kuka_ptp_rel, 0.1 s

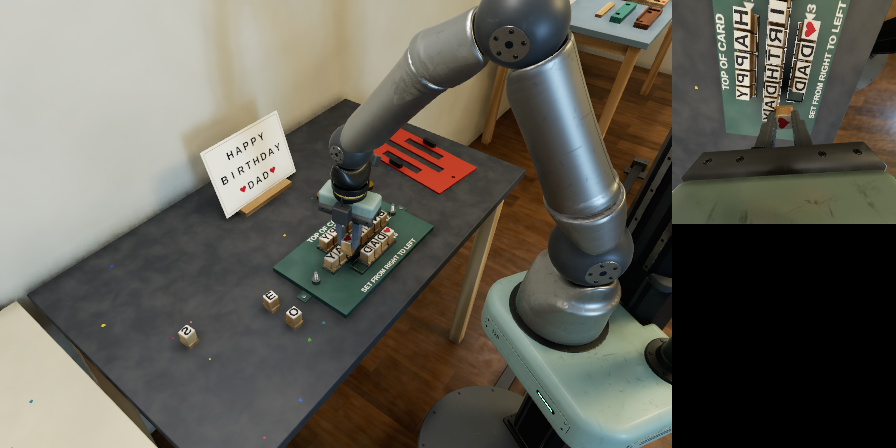R joints 21 24 -30 125 21 36 71, 315 -297 83, 0 0 -100, -68 73 -1, 21. Torso joints 486. Base. Camera 594 367 786, -26 -69 -68, -93 36 0

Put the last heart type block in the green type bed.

PTP_REL {A1 -0.75, A2 -0.01, A3 -0.81, A4 0.97, A5 0.41, A6 -0.98, A7 2.26}
GRIP(0.0)
